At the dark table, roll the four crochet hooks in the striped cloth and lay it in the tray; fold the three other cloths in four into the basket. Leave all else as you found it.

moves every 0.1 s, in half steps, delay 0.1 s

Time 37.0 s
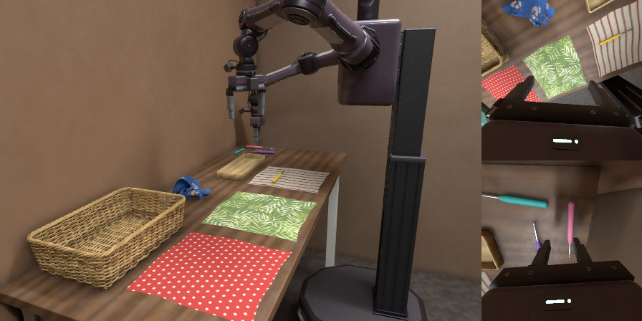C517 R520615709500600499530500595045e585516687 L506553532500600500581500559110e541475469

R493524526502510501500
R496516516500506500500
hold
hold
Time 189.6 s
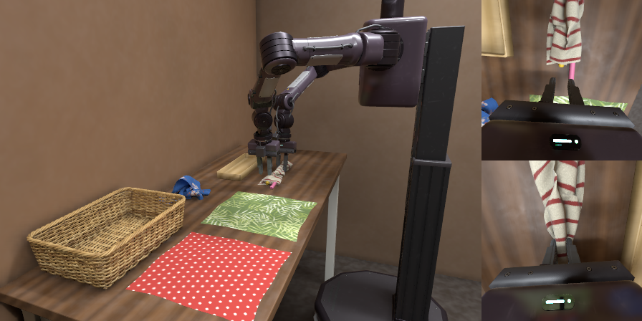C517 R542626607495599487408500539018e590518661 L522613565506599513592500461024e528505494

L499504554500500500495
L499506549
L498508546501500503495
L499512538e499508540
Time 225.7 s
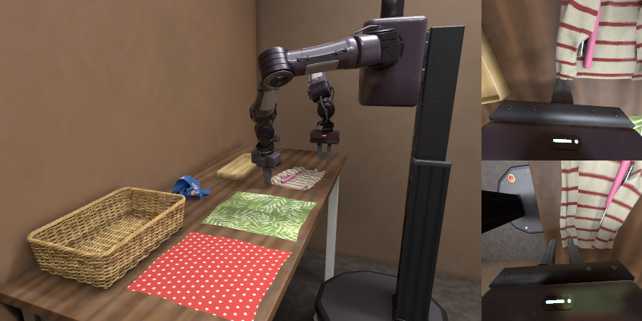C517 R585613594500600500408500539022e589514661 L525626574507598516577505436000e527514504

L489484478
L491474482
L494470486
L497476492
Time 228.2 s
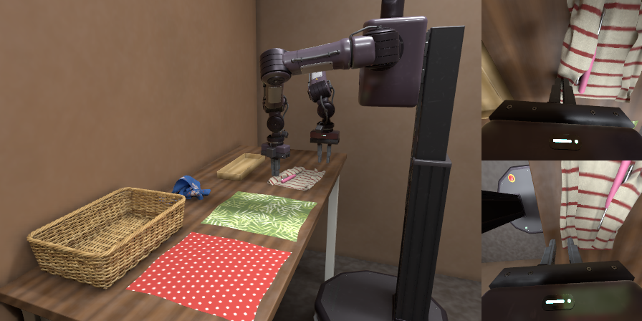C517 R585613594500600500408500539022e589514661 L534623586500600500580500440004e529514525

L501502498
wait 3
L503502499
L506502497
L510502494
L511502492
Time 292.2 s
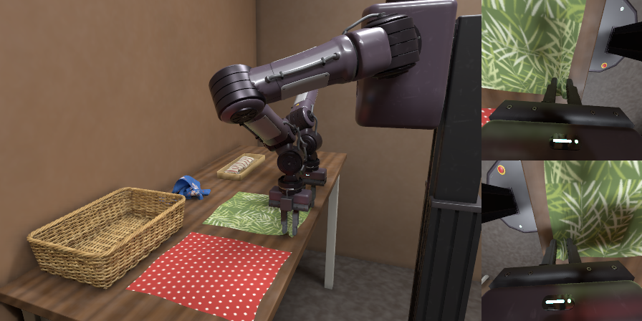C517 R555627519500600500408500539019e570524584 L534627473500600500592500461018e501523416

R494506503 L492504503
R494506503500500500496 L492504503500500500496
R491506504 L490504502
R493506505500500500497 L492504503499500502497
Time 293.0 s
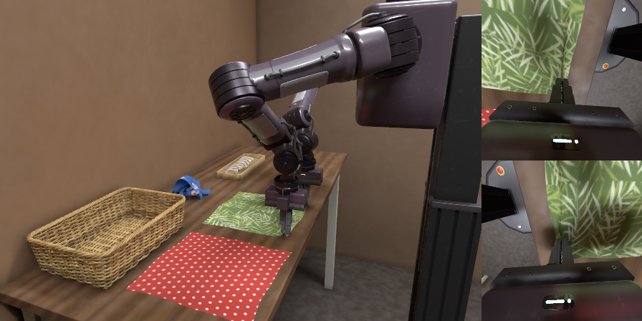C517 R552627520500600499408500539002e570523584 L531627474500600501592500461002e500522417

hold
hold
R499498502500500500506e496492500 L496498498497500501506
R498490504 L494490499
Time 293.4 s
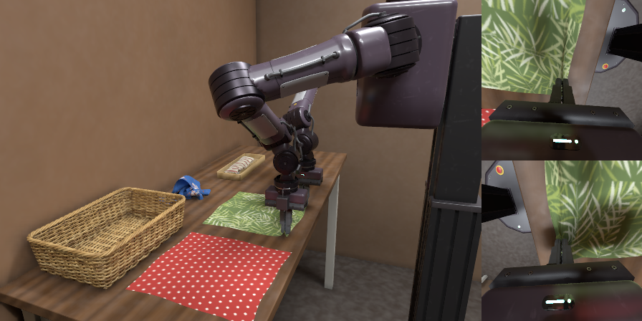C517 R552627520500600500408500539002e570523584 L531627474500600500592500462002e500522417

R493476505 L492476503
R489466508 L487466504500500500500
R480458512 L478458507
R472456515 L471456512
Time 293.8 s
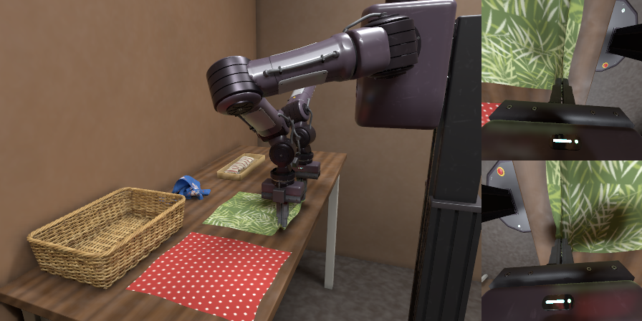C517 R549621522499600499408500538002e569520585 L528621475500600500592500462002e499519417

R464454517 L465454516
R460456520501500498500 L459456517e495466502
R458460521500500496500 L457460518498500499500e495464506
R453466521 L453466521497500496500
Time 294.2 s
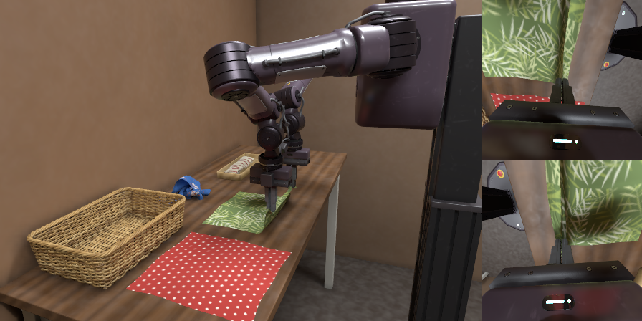C517 R541611525500600499408501538002e570513586 L520611479500600500592500461002e498512416

R450472523498500495500 L448472522498500495500
R447478524498500495500e487478491 L448478522497502494500
R446484526499500493500e482482486 L447484524497500494500
R447492524497500492500e478490482 L445492523497500494500
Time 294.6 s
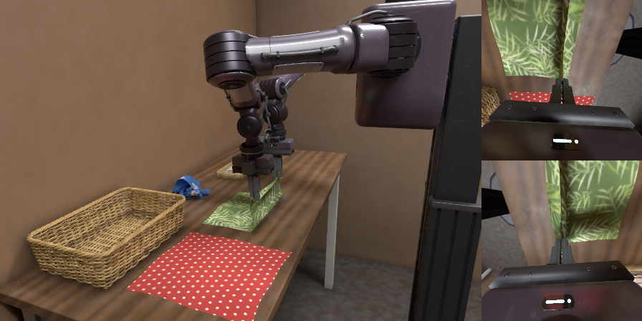C517 R529605531504600498408505538002e568508586 L509605485505600498592494461002e498507419

R447506524497500494500e475480478 L445506523497500494500
R447516524497500494500e467482472 L445516523497500494500
R449520525499500493500 L450522523497500494500
R451526524499500493500 L452526523498500495500
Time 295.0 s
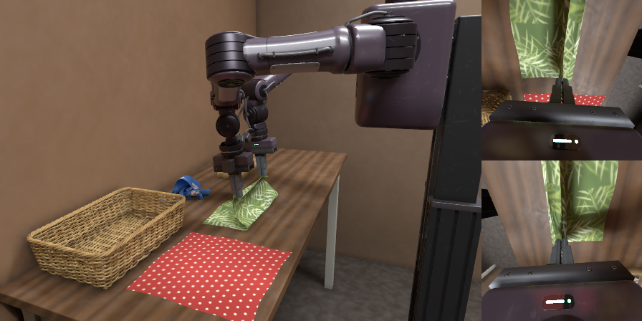C517 R517606536511599495408512538002e563504581 L496606490511599495592488462002e498507426

R459534519498500495500 L457532518498500495500
R464536517497500496500 L462534516498500495500
R468536515497500496500 L468536513497500496500
R473536513500500496500 L471536512497500496500
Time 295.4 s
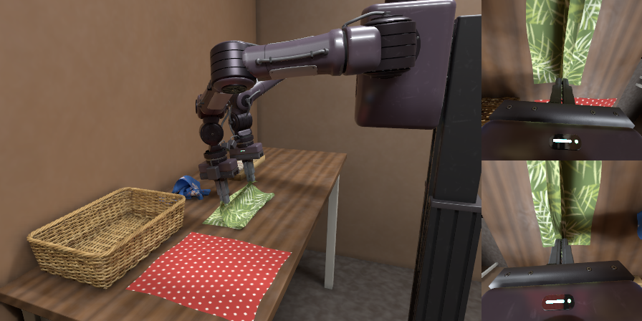C517 R507613541515599493409517538002e556508574 L487613495516599494591483462002e499511436

R479528510499500497500 L479528510
R487518507 L487518504
R496508503 L495508502500500500500
hold
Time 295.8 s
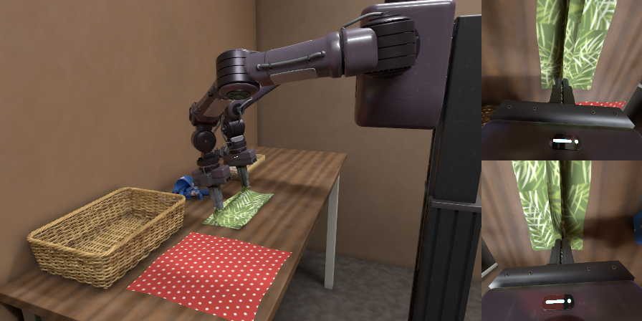C517 R503618543517598492409519538002e553512568 L482618497518598493591481462002e501515444

hold
R502502501501500498500
hold
hold
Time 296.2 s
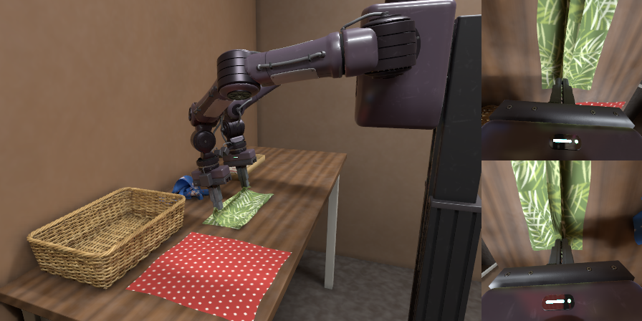C517 R503618543518598492409519538002e552513567 L482618497518598493591481462002e502515445

R499506502 L498506499
R494512503502500501500 L493514501499500502500
R488520505503500504500 L489522503501500503500
R486524506 L485524503502500505500
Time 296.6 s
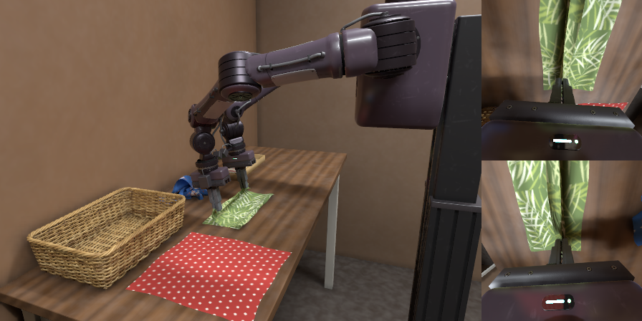C517 R501621544517598493409518538002e551514565 L480621497517598493591482462002e503517447

R490524506503500506500 L489524503503500508500
R494522503505500512510 L493520501503500511510
R497516505506500514507 L496516500504500513507
R498508504506500514519 L497510501506500514519
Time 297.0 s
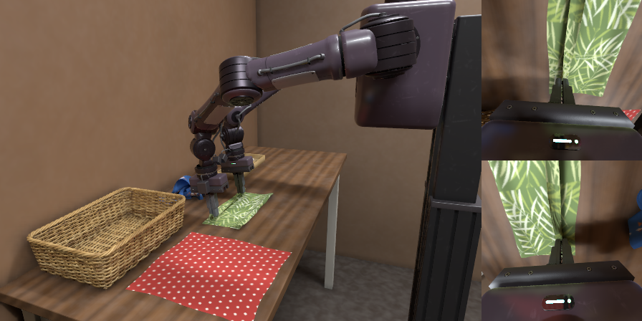C517 R499625544511599495408512538002e552516565 L478625498511599495592488462002e503518446

R496504503506500514500 L496506500506500514500
R496502500506500514533 L496504500506500514527
R496502498505500512500 L499500502505500512500
R498500499503500508524 L500500500504500509523
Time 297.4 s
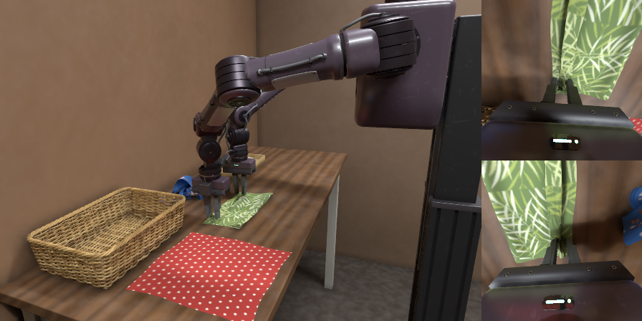C517 R498626545501600500408501539025e555516570 L477626498500600500592499461026e501518441

R500500500502500505500
R500502500503500504500 L500502500501500503500
hold
hold
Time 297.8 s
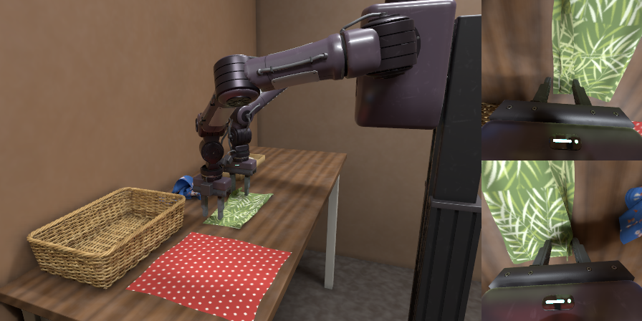C517 R498626545497600502408496539042e556515571 L477626499497600501592503461042e501518438

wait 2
R502500501
L500502500
R500502500 L497502501
R495504502 L495504502
R488504505 L488504505
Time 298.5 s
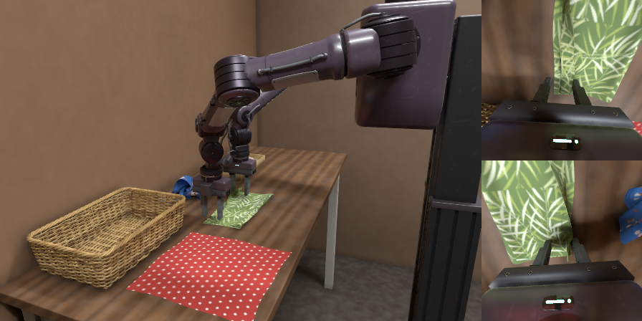C517 R497626545497600502408497539042e556516571 L476626499497600501592503461042e501518439

R484504505 L482502509
R481502506 L478502509
R479500510 L476502508
R479500510 L477500510
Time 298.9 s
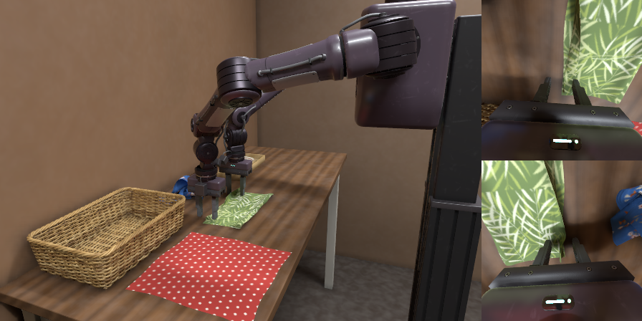C517 R493626547497600502408497539042e554516569 L472626501497600501592503461042e502519442

R480500508 L474500511
R480500508 L477500510
R483494507499500502500 L480492508501500503500
R488484505501500503500 L486482506
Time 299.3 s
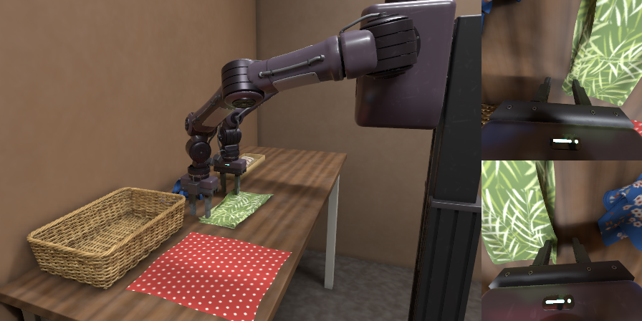C517 R488626549497600501408497538042e552517565 L466626503497600501592503461042e504520448

R495470502503500504500e501476507 L494470503503500504500e494476495
R504458497503500504500e507466517 L503458499503500504500
R508454497e511470522 L508454493501500503500
R511462497501500503500e508478520 L510462494501500503500
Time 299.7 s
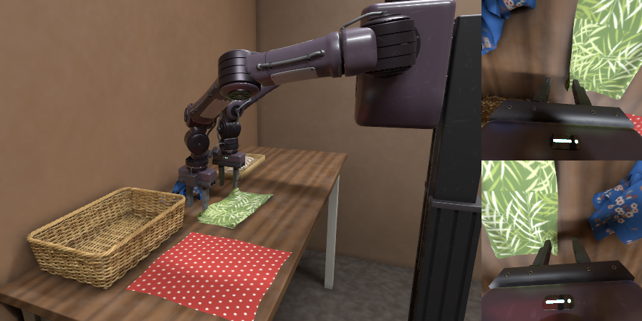C517 R488618549494600503408494538042e552513567 L465619504495600502592506461042e502515446

R507476499e507482513 L508476497
hold
hold
hold
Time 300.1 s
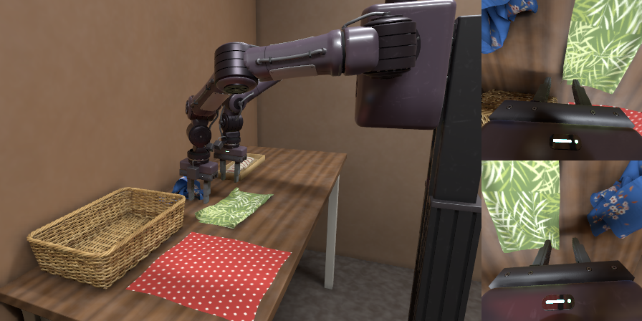C517 R489614549493600503408493538042e554509570 L466614503494600503592507461042e500512442

hold
R512496502 L507498499500496500500
R525494508498500499500 L512494502501488498500
R541488521499500497500 L520490506499480497500
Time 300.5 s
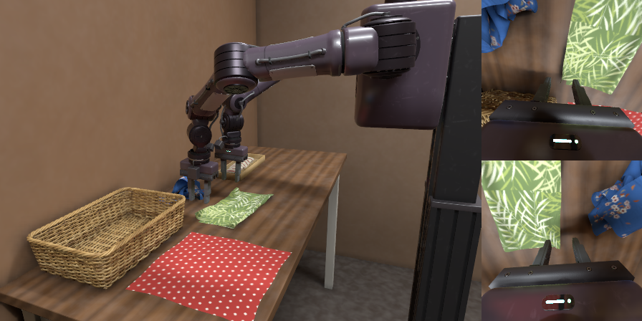C517 R490614550494600503408493538042e554508571 L467614503494600503593507464042e500512442

R557486530498500495500 L528488508497474496500
R565484531 L531486509498470495500
R567482532497500496500 L531486509500468496500
R567482532498500495500 L532486508500468496500
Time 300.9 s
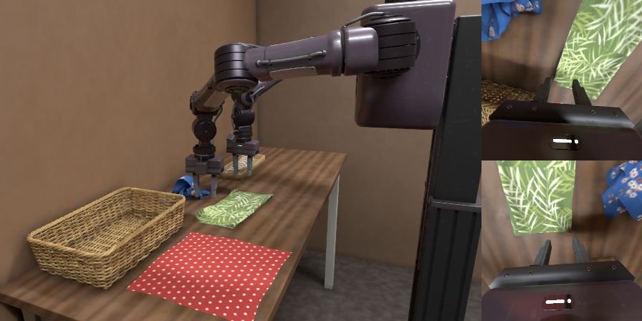C517 R502610556496600501408496538042e562505581 L472611505497600501599503484042e501512443

R564484529498500495500 L531488509500468496500
R557488521 L527492509500468496500
R552492513499500497500e534486522 L526496511499466497500
R545496505 L523500512498466499500
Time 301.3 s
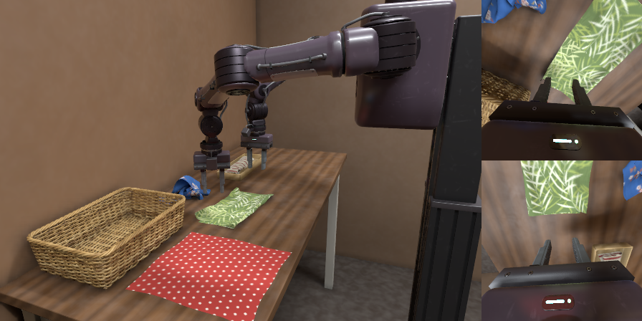C517 R515607562499600500408499539042e573502590 L478608508500600500600500509042e501513442

R538498500 L523502512500468500500e502500513
R537498499 L521504511500468500500e503500506
R537498499 L520502510500468500500e503506506
R537498499 L521504511500468500500
